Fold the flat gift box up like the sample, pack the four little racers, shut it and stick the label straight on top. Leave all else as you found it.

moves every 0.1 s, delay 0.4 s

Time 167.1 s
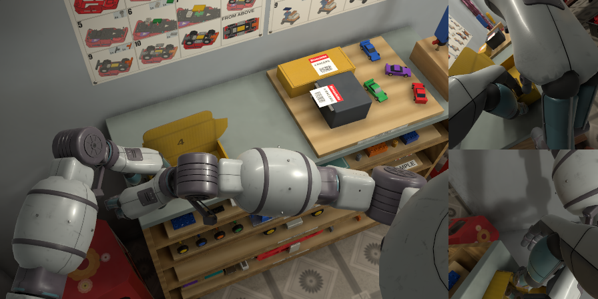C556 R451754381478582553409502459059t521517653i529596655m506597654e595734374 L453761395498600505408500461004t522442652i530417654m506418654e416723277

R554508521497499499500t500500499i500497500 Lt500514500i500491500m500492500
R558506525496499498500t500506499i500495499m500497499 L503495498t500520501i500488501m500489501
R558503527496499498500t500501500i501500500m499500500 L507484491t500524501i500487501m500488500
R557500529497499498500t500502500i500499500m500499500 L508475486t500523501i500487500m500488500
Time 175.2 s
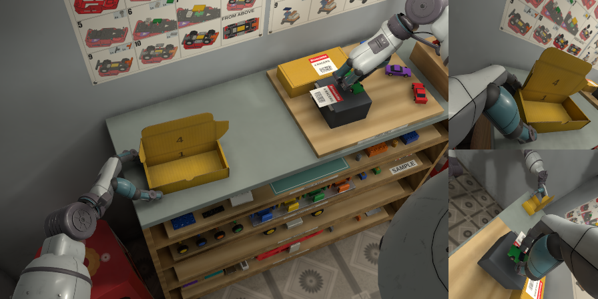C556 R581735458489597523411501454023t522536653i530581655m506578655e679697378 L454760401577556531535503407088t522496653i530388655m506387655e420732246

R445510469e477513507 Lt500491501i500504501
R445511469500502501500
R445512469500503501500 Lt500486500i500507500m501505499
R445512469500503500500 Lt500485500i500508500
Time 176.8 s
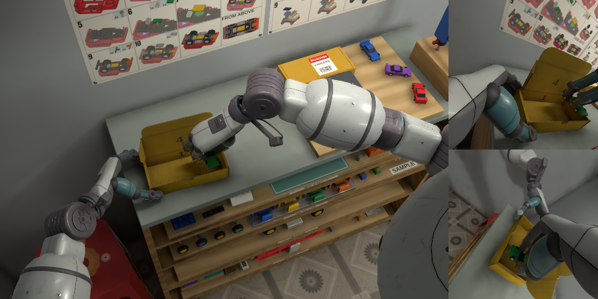C556 R489751412493597524405501469023t522536653i530581655m505578654e625716388 L454760401577556531535503407088t522496654i530388655m506387654e420731246

R500514500 Lt500488500i500506500m500505500
R500509500i500493498m500497499
Rt501510498
hold
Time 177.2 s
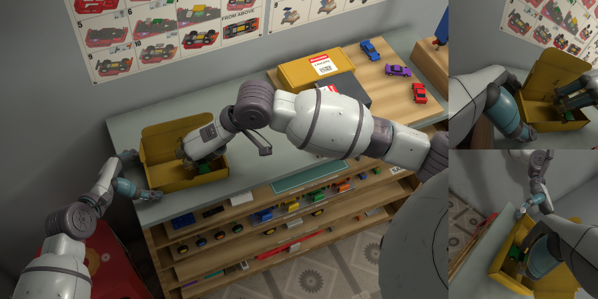C556 R486759412492597524405500470023t521536653i530581655m506578655e623721386 L454760401577556531535503407088t522496654i529388655m506387654e420731246

Lt500490501i500505501
Rt501509498i500494498m500498499 Lt500491501i500504501m500504500
Rt500503500i500498500m500499500
R500500500t500499500i500501500m500501500 Lt500489500i500506500
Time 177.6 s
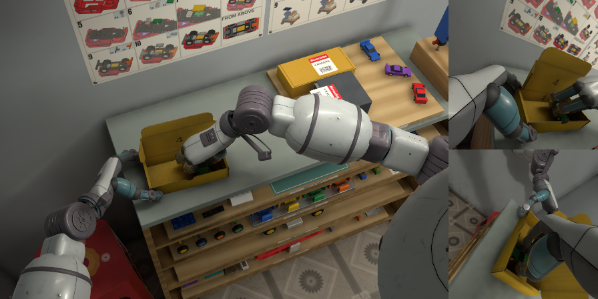C556 R486762412492597525405500470023t521536653i530581655m506578654e623722385 L454760401577556531535504407088t522496653i530388655m506387654e420731246

Lt500486500i499508500m500506500
Ri500501500m500502500 Lt500485500
Rt500499500i500501500 Lt500486500
Rt500497500i500503500m500503500 Lt500487501i500506501
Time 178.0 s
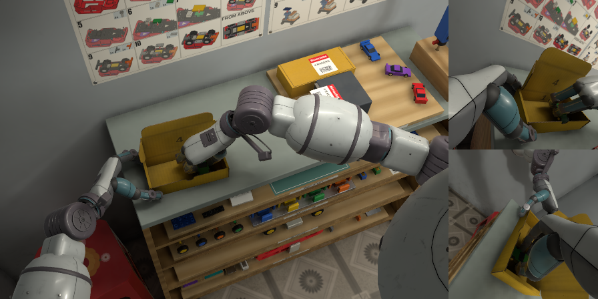C556 R486762412492597525405500470024t521536653i530581655m506578654e623722385 L454760401577556531535504407089t522496654i530387655m506387654e420731246

Rt500494500i500506500m500508500 Lt500488501m501505500
Rt500495500i500504500m500507500 Lt500489501
Lt500487500i500507500
Lt500486500i500508500m500506500
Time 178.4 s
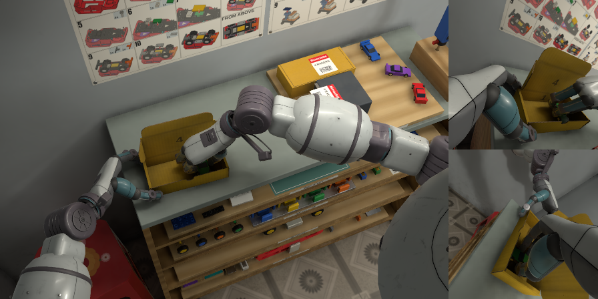C556 R486762412492597525405500470027t521534653i530583655m506580654e623722385 L454760401577556531535504407088t522496653i529388655m506387654e420731246

Lt500485500
hold
Lt500486500
R500499500 Lt500487500i499507500
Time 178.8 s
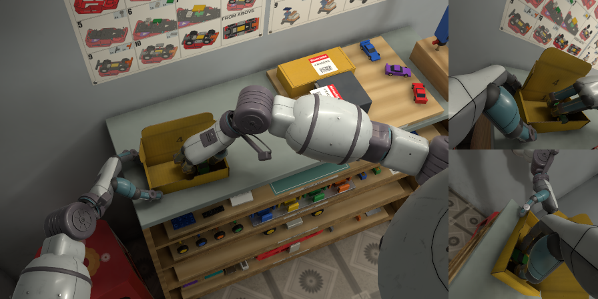C556 R486762412492597524405500470038t521529653i530588655m506587654e623722385 L454760401577556531535503407088t522496654i530388655m506387655e420731246

Rt500498500 Li499506500
R500498500 Lt500488500m500505499
R500491500 Lt500489501i500505501m500504500
R501482500 Lt500490501
R501474500 Lt500491500i500504500
R502472500500501500500t501500500 Lt500489500i500505500
R515477501500506500500t500501500e515489505 Lt500486500i500507500m500506499
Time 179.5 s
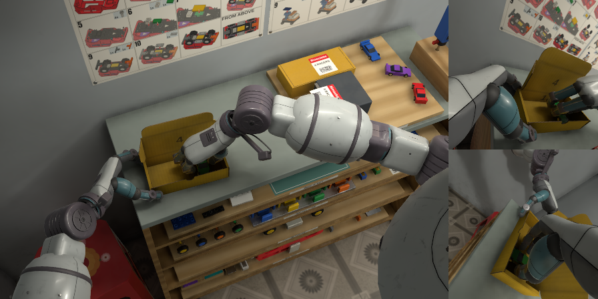C556 R486762412492597524405500470038t521529653i530588655m506587654e623721386 L454760401577556531535504407088t522496653i529388655m506387654e420731246

R532484502500512500500
R548487507500517500500 Lt500489501i500506501m500505500
R554487512500519500500 Lt500490500i500505500m500504500
R555487519500521500500 Lt500491500i500504500
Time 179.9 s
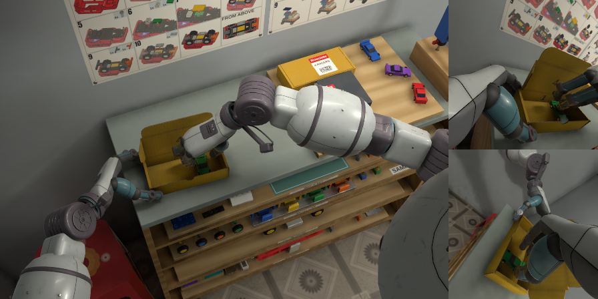C556 R487752412492597525405500470039t521528653i530588655m506587654e623718388 L454760401577556531535504407089t522496653i529388655m506387655e420731246

R553488523500521500500 Lt500490500
R551489528500520499500 Lt500491501
R550491531499520499500 Lt500492501i500503501m500503500
R549491534500519500500 Lt500494501
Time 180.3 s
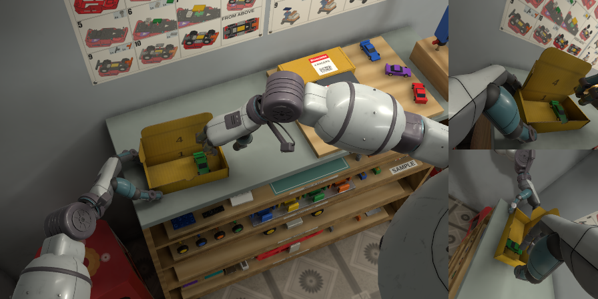C556 R504746415497596526400500491038t521529653i530588655m506587654e639716386 L454760401577556531535504407088t522496653i530388655m506387654e420731246

R548492536500519500500e529489493 Lt500493500
R547493537500518499500e525488494 Lt500489500i500506500m501505500
R546494538500518499500e522489494 Lt500485500i500508500m501506500
R545495538500518500500e520491494
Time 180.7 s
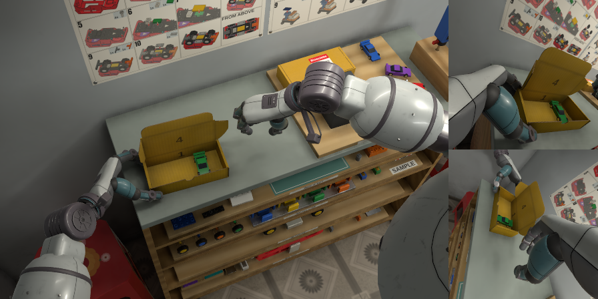C556 R528741428506597525403500525038t521529653i530588655m506587654e658713381 L454760401577556531535503407089t522497654i530387655m506387654e420731246

R546497538501519500500 Lt500488501i499506501m500505500
R547497538501518499500 Lt500489501i499505501
R547498538500518499500 Lt500491501m500504500
R548499537500519500500 Lt500489500
